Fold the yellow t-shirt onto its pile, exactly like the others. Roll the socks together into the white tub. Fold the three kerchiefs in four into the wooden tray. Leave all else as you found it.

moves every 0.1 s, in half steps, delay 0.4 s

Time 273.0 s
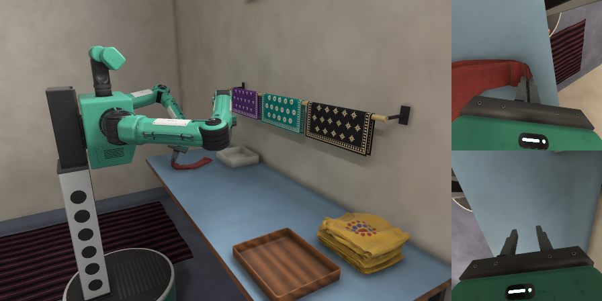C518 R499606599500600500589499546040e490570509 L422650664458591503409458508004e398562733

L519506499502500523500
L517508498502500523500
L515508500503500521500
L510510501502500517500
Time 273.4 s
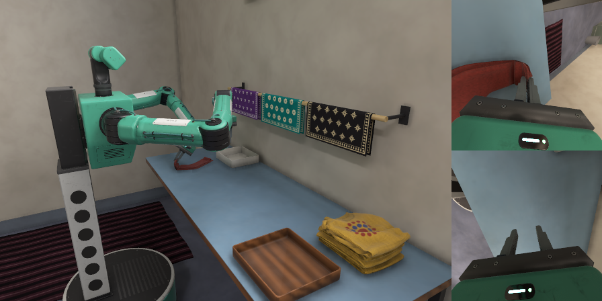C518 R499606599500600500589499546040e490570508 L427649663440580505421440507004e407564726

L506512500501500513500
L504514501501500511500e518514478
L502516500502500509500e518514478
Le509510488
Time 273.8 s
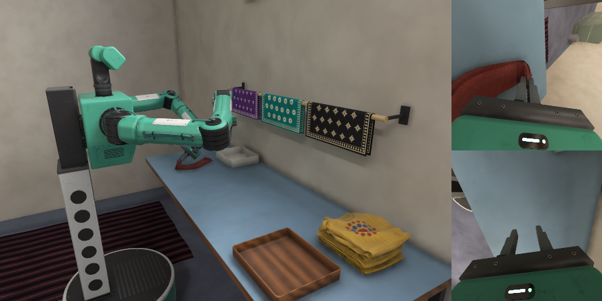C518 R499606599500600500589499546040e490570508 L431650663428570506431428506004e413570719

hold
L498498501
hold
hold
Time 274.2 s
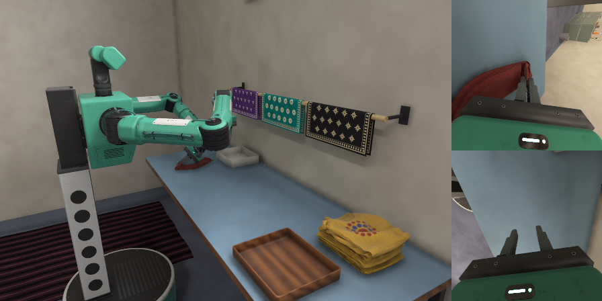C518 R499606599500600500589499546040e490570508 L433653662422562506439421505004e417573715

hold
L498500501
L497500503
hold
hold
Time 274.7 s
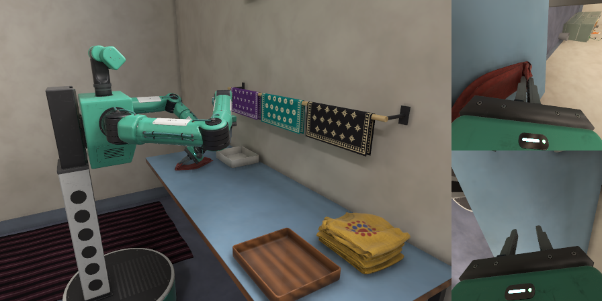C518 R499606599500600500589499546040e490569508 L433654662421561506439421505004e417573715

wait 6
L500502500
L504504501500500502500
L506506500
L506506500501500502510
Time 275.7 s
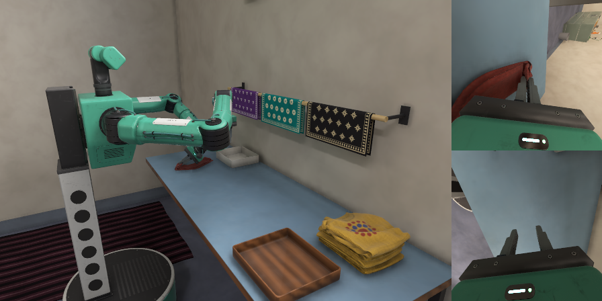C518 R499606599500600500589499546040e490569508 L433654663421561506439421505004e417573715

L500502500501500502507
L496496501500500500509
L493494502
L493492502500500500507
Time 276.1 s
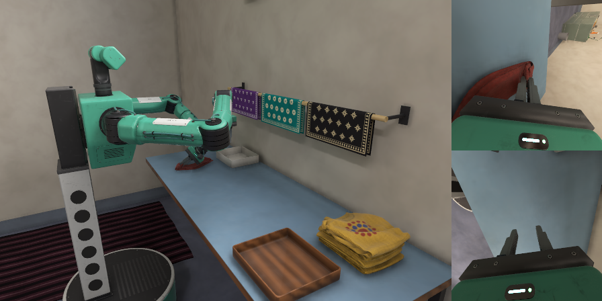C518 R499606599500600500589499546040e490569508 L434655663421561506440420505004e417575714

L494492500
L494492500
L502492500
L513490499500500500504
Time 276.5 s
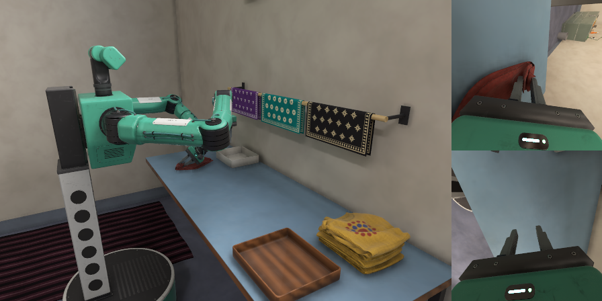C518 R499606599500600500589499546040e490569508 L434655663420560507440420505024e418575714

L521488497
L521488497
L519490499
L517490498
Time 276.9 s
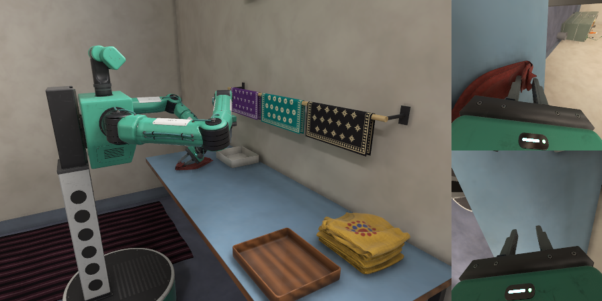C518 R499606599500600500589499546040e490569508 L433654663420560507440420505024e417574714

L511494499
hold
hold
hold
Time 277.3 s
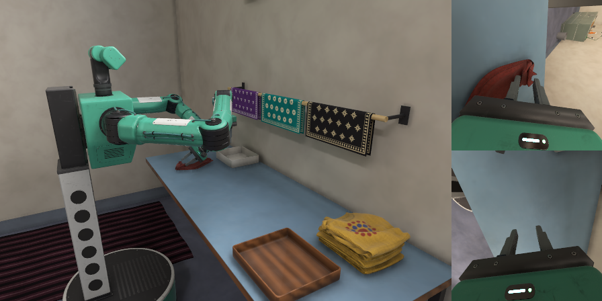C518 R499606599500600500589499546040e490569508 L439651662420560507441420505028e419574712

L498498501
hold
L498498501499500496507
L494492500498500485500
L489484501497500472505e477462533
L489482503497498464500e467452541
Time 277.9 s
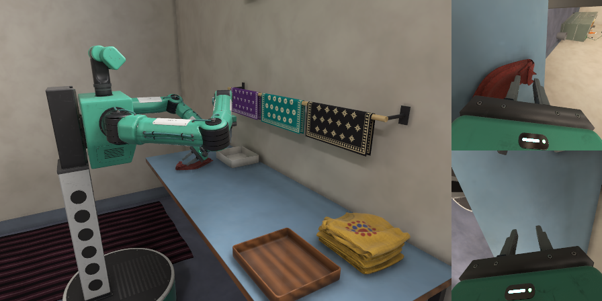C518 R499606599500600500589499546040e490569508 L440651662420560507441420505028e420574711

L489484501497498462505
L487488501497498464500
L487492501497498464500
L487496501498498467500
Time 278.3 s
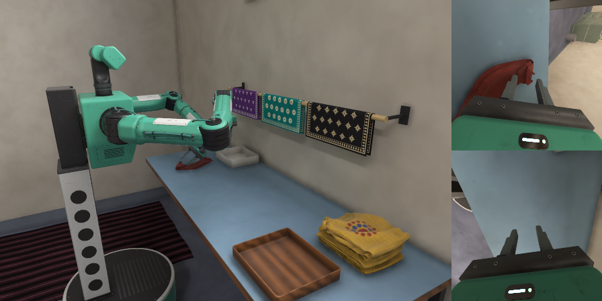C518 R499606599500600500589500546040e490569508 L439649662429570506430429506040e417570715

L485498500498498467500
L485498500498500468500
L485500500498500468504
L484502500498500468500e462484529
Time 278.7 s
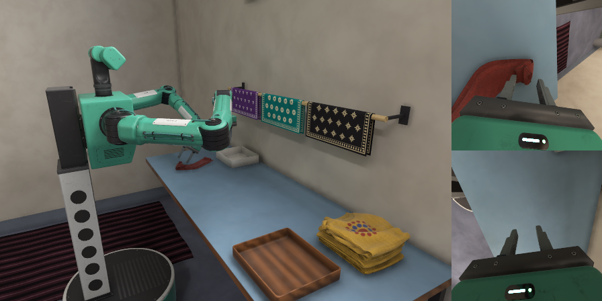C518 R499606599500600500589499546040e490570508 L437647663450587503414450506045e409562724

L484504500498498468500e462486527
L482506499498498468500
L482508499498500468503
L482510499498500467500
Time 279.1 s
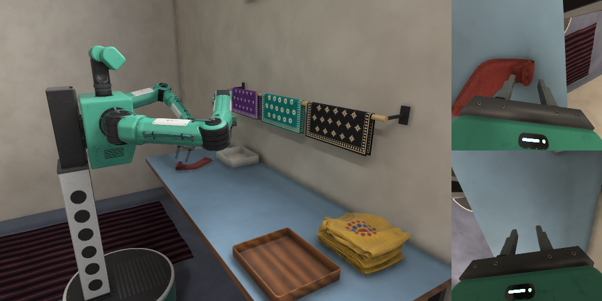C518 R499606599500600500589499546040e490570508 L434647663472596502404472506049e400558731

L482512499497500470500
L486508498499498481500
hold
hold
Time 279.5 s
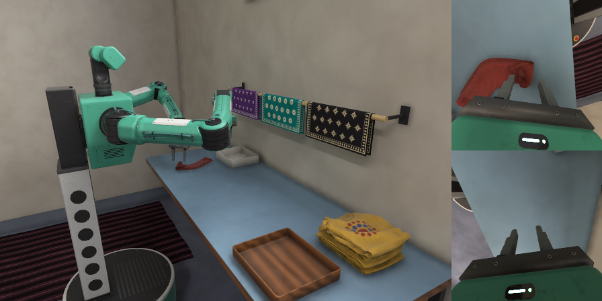C518 R499606599500600500589500546040e490570508 L431649663495600500400495506052e392556736

hold
L477508502500500502500
L456516503499500504500
L456518503499498506500
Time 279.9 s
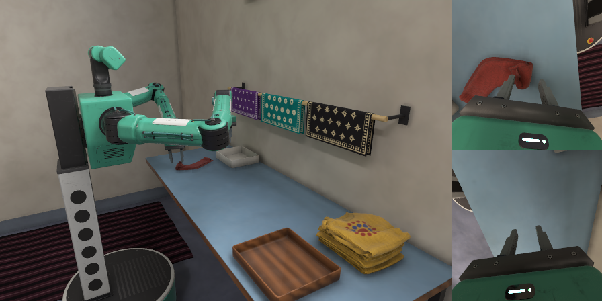C518 R499606599500600500589499546040e490570508 L429650663507600500400507505052e387558739

L470514503501498504500
L492510500501498502500
L507508498e512500495
L519506497e517498492
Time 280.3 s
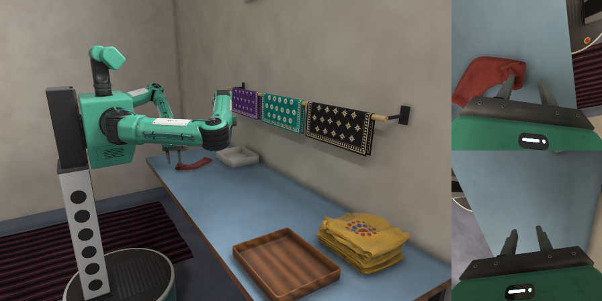C518 R499606599500600500589500546040e490570508 L425652663505600499400505505052e386560740

L525506498500500502500e519500488
L523506498
L521506499
L513508499
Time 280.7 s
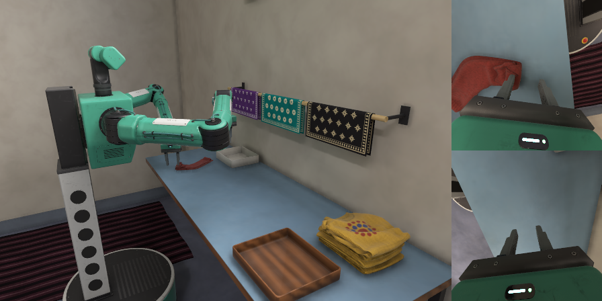C518 R499606599500600500589499546040e490570508 L423655663503600500400503503052e386561740

L506512500
L502514499
L502516499
hold
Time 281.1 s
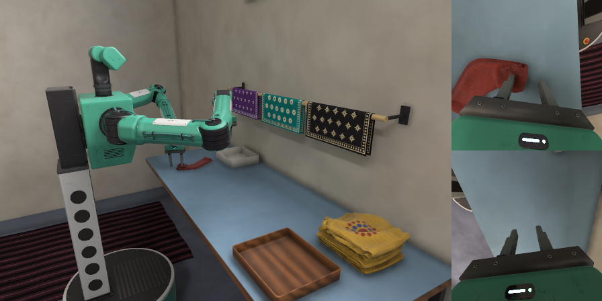C518 R499606599500600500589499546040e490570509 L428657663502600499400502503052e389561739

hold
hold
hold
hold
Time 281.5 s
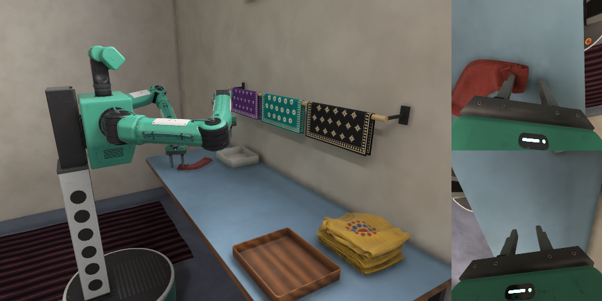C518 R499606599501600500589499546040e490570509 L429659663503600499400503503052e390563738

hold
L502510500501500504492
L506510500502500509486
L506508501502500517500
L504506501502500525494
L506506501500500531500
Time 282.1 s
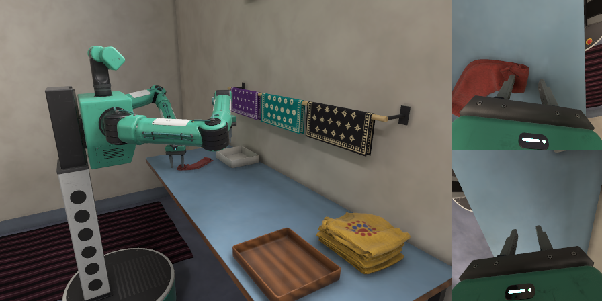C518 R499606599500600500589499546040e490570509 L429659663504600499400504503052e390563738

L504504501501500535495
L506504501503500538500
L504504501503500538500e543514468
L502506500500500525500
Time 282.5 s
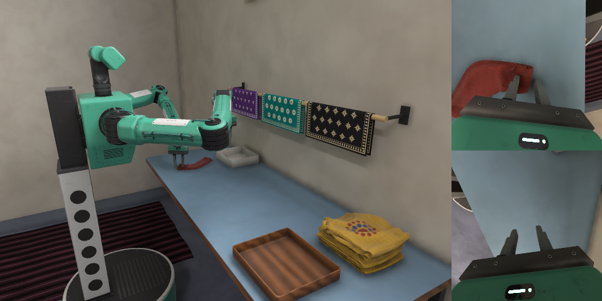C518 R499606599500600500589499546040e490570509 L431658663494600500400494503031e394562736

hold
hold
hold
hold
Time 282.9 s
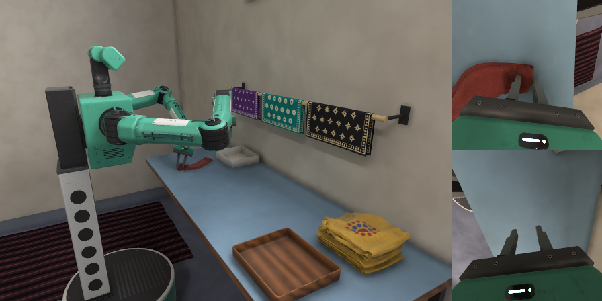C518 R499606599500600500589499546040e490570509 L433657662470595501405470503025e401563730

L495510503502500486506
L491510502500500469509
L489512501499500463500
L491514502499500463500e470494521
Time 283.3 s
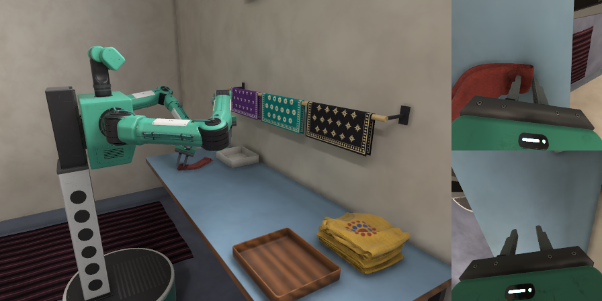C518 R499606599500600500589499546040e490570509 L433657662466594501406466504025e402564730

L494514500499500465500
L494512500498500467500
L494512500499500471500
L496510499498500477492
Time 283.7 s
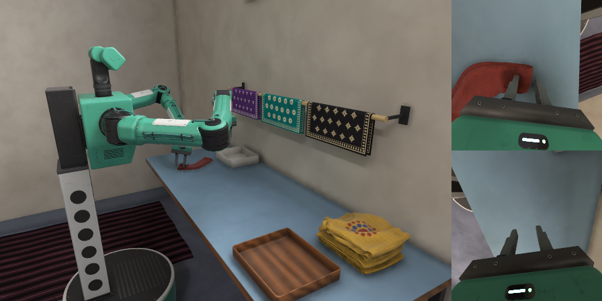C518 R499606599500600500589499546040e490570509 L432658662486599501401486504034e397562733

L498508500
L502506500500500500490
L502506500503500513500
L502504500503500521500
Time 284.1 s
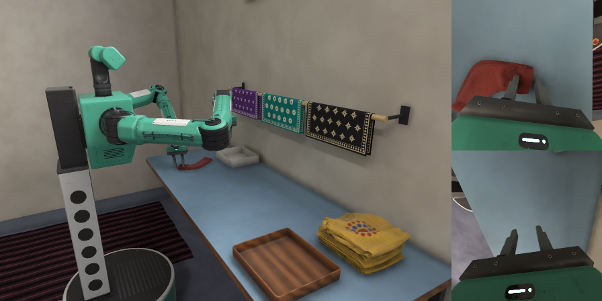C518 R499606599500600500589499546040e490570509 L432659662510600500401510504034e391562737

hold
hold
L498506501500500502500
hold
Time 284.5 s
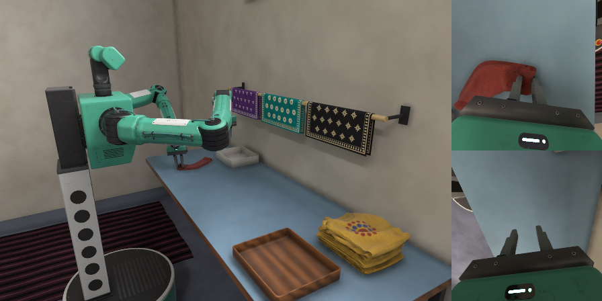C518 R499606599500600500589499546040e490570509 L433659662510599499401510504021e391562738

hold
L501506502502500515494
L504504501503500528490
L506504501502500533500
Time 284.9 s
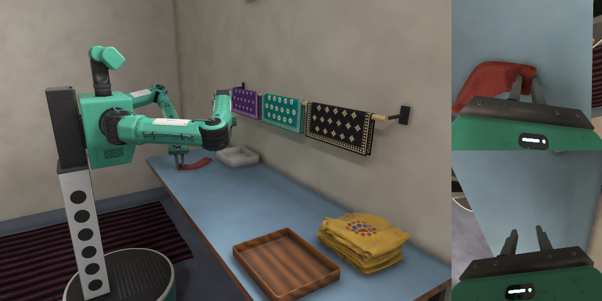C518 R499606599500600500589499546040e490570509 L433658662504600499400504504021e392561737

L504502501502500533495e538502473
L502502500500500531500
L502502500501500527500
L500504500501500521500
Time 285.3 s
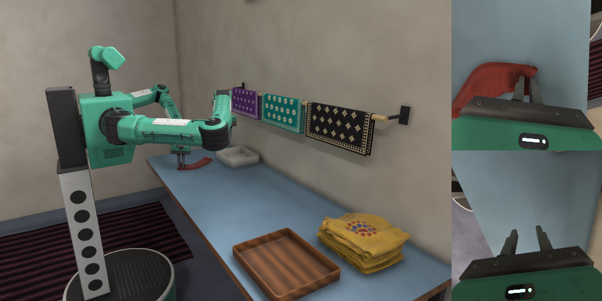C518 R499606599500600500589499546040e490570509 L434658662491600500400491504011e396561734

L500504502500500515500
L498504501501500511500
L498504501500500506500
hold
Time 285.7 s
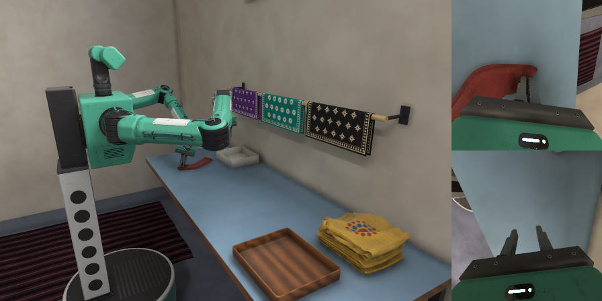C518 R499606599500600500589499546040e490570509 L435658662473596501404473504004e402562730

hold
L498496500501498504500
L498488500500498508500
L500484500499498510500
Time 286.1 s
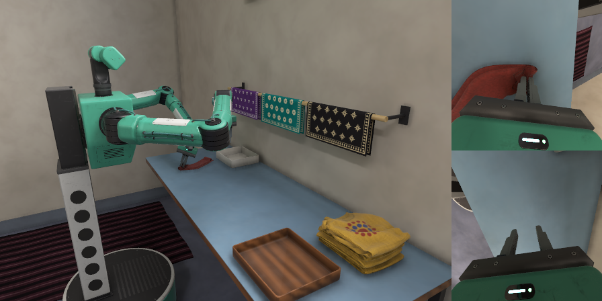C518 R499606599500600500589499546040e490570509 L435657662464593501407464504004e404563728

L500482500501500511500
L500480500501500513500
L500482500501498513500
L502484500500496515500
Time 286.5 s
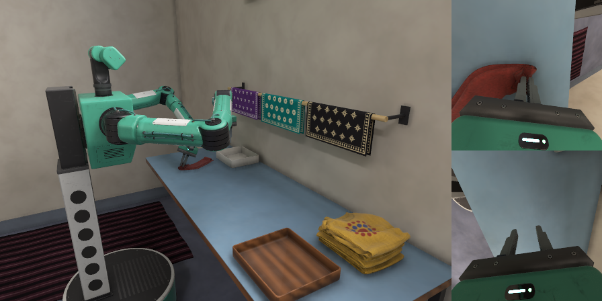C518 R499606599500600500589500546040e490570508 L435656662460592500408460503004e405563727

L506486501500494516500e517500484
L508486500499494518500
L512486501499494518500
L516486502499494518500
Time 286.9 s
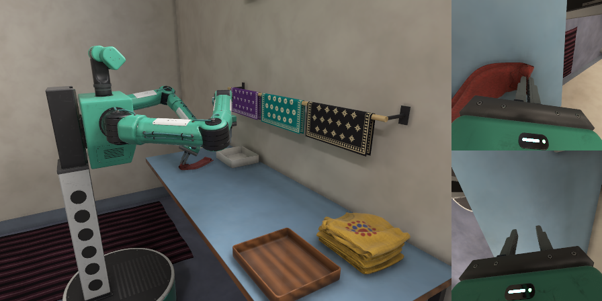C518 R499606599500600500589499546040e490570508 L436653662453588501412453502004e407563726

L516488502500494516500
L510492501499496510500
hold
hold
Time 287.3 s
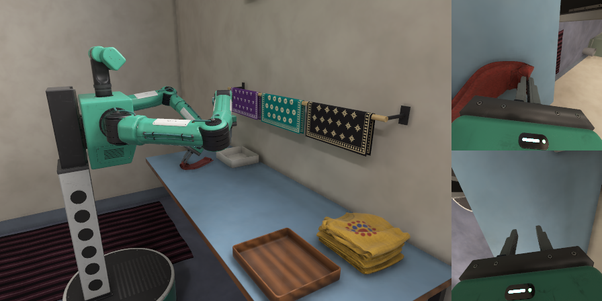C518 R499606599500600500589499546040e490570508 L438650662442582498418442498004e410563723

hold
hold
L507500504500496506500
L517500506499490512500
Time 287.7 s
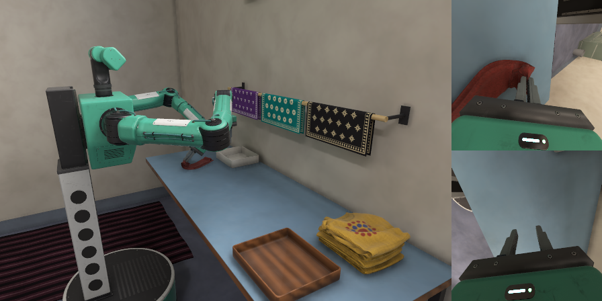C518 R499606599500600500589499546040e490570509 L440648663436577496424436496004e412565720

L521502507498486514500
L517502506498486514500
L515504506498488514500
L513504505499488512500
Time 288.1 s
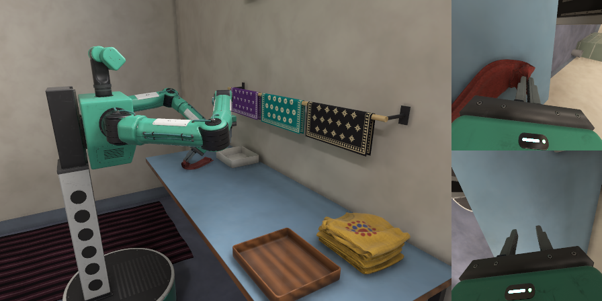C518 R499606599500600500589499546040e490570508 L441648663435576496425434495004e413566720

L512504503499488510500
L509508504498488508500e506518491
L507512504498488508500e504518493
L507512506498486508500e506520491
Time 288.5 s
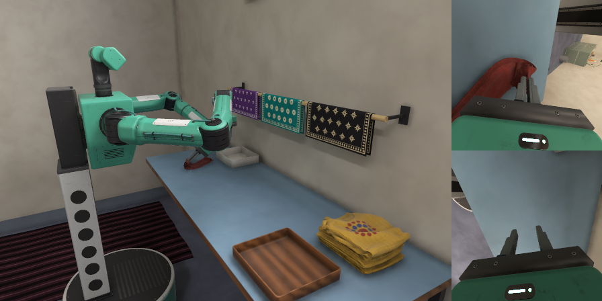C518 R499606599500600500589499546040e490570508 L445649664428568488433427489004e415570718

L505514503498486508500
L503516505499488506500
L500512502499494504500
hold
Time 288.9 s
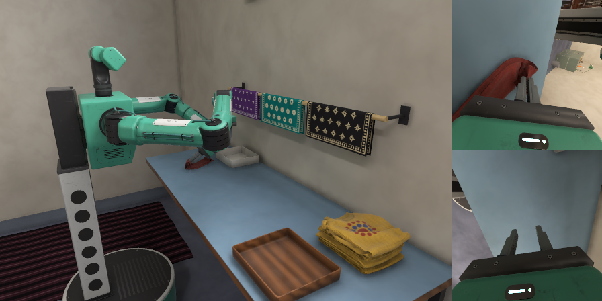C518 R499606599500600500589499546040e490570508 L448651665424562480440422484004e416574716

hold
hold
hold
hold
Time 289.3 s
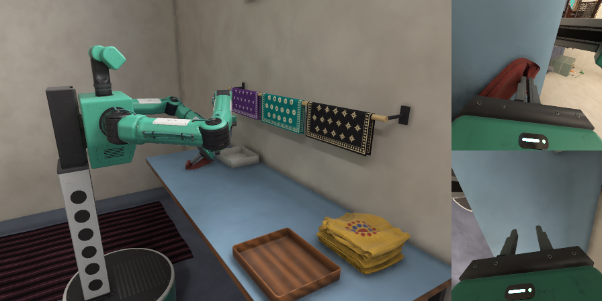C518 R499606599500600500589499546040e490569508 L449654666423558474445419481004e416578716

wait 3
L496496499500500500507
L494492499500500500515
L492492498
L492492500500498500507
L492492500
L494490500500500500503
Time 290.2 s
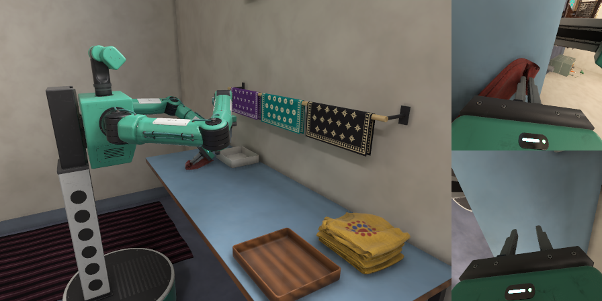C518 R499606599500600500589499546040e490569508 L449654665423558474445419481016e416578716

L504490501
L513488505
L517488506
L517488506500500500505
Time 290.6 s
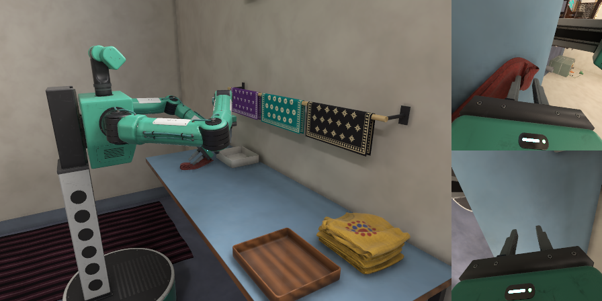C518 R499606599500600500589499546040e490569508 L448652665423558473445419481026e415577717

L516486508
L515488508
L509492504
hold
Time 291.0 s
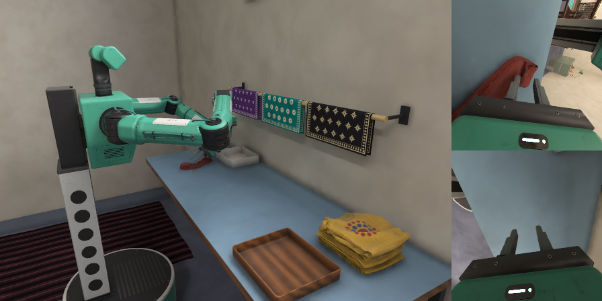C518 R499606599500600500589499546040e490569508 L451650666423558473445419481034e416576716

hold
hold
L492490500504502485509e495474511
L488480499507504471517
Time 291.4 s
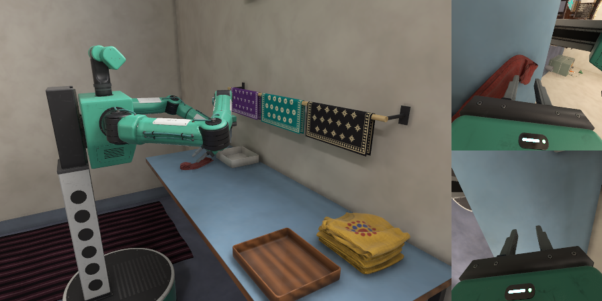C518 R499606599500600500589499546040e490569508 L454648667423558474445419481034e417576714

L486476498511504466500
L484480498510504468509
L484486498510506468500
L482490497508506467506e471456526
L480494497509504465500
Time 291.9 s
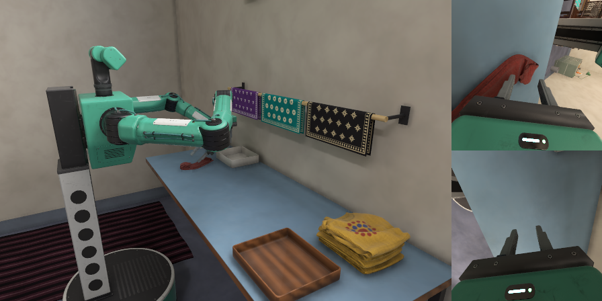C518 R499607599500600500589500546040e490570508 L453647667429566476437425479051e415570718

L478496496509504465507
L476498496509504463500
L477500494509504463506
L475502494509504463500
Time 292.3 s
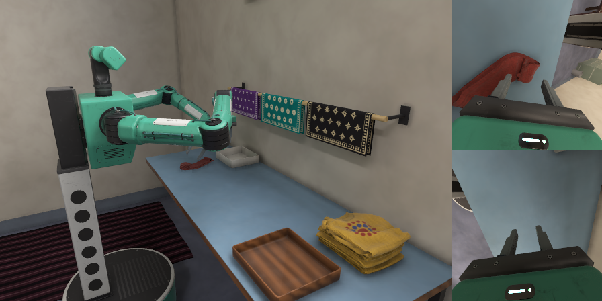C518 R499606599500600500589500546040e490570508 L450644667447583484420444477066e408561724

L472504495509506465506e468474519
L470506494509506465500e471472515
L471506493508504467500
L481504495504502478500
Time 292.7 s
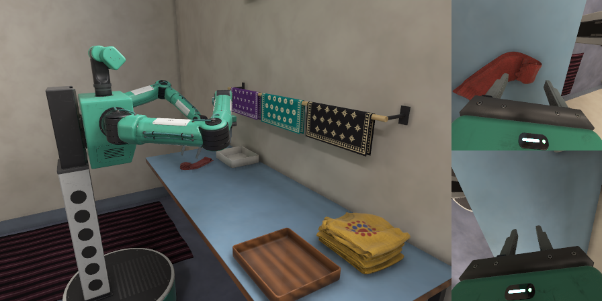C518 R499606599500600500589500546040e490570508 L445644666471595492408470476079e400553730

hold
hold
hold
L503520503502498499503
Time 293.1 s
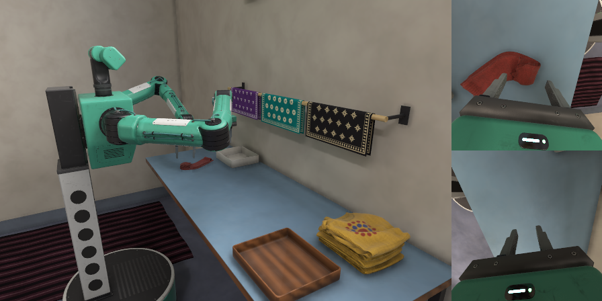C518 R499606599500600500589499546040e490570508 L440645664496600499402496479085e394548733

L506542508503496497505
L508546508501496494500
L504538507501496494500
L501528504
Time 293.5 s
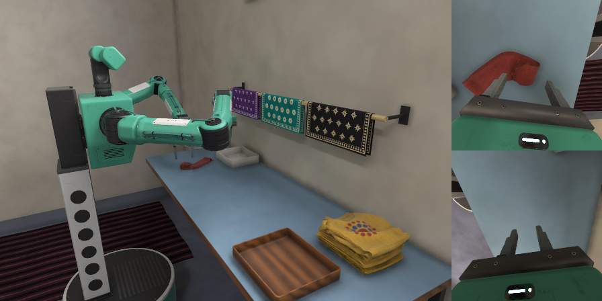C518 R499606599500600500589500546040e490570509 L439646664500600499402499479085e393548734

L498520500
L498512500499500498500
L498506500501500496500e502502499
L498502501e502498499
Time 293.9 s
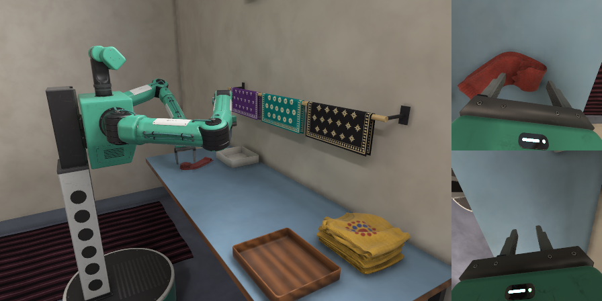C518 R499606599500600500589500546040e490570508 L441653666502600501403502477090e395553733

L498500500e505498495
hold
hold
L496498499498500500492
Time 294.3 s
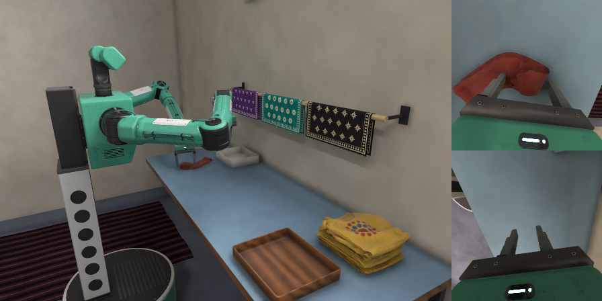C518 R499606599500600500589499546040e490570508 L441657666504600501403504476090e396555733

L494498499498500500484
L492498498500500500500
L490498498500500500492
L490498498
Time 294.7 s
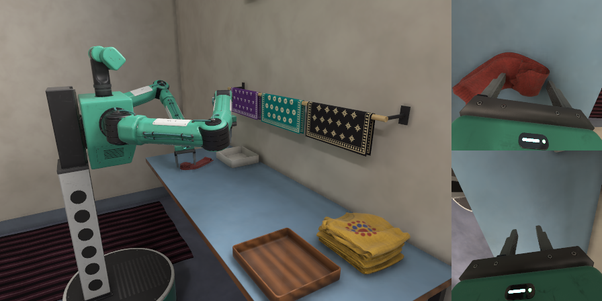C518 R499606599500600500589499546040e490570508 L441658666505600501403505476090e396554733

L492498500500500500492
L492498500
L492498498500500500490
L490498498500500500490
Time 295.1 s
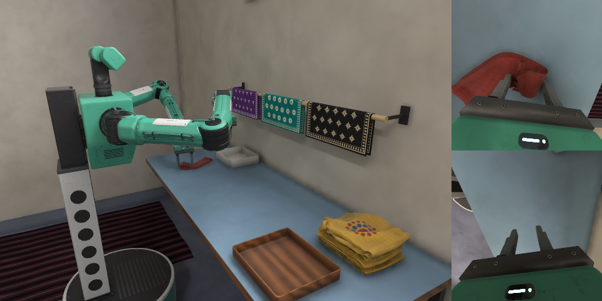C518 R499606599500600500589499546040e490570509 L440658666505600501403505476066e396554733

L492498498
L494500499
hold
hold
